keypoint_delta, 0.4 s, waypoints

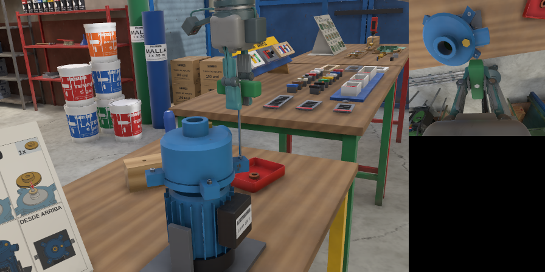R 50 143 628, 3 100 0, 60 -2 80, 20. Base. Camera 451, -2 31 95, 100 5 0

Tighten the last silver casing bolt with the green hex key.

R500506500507500505493500495 B500500500
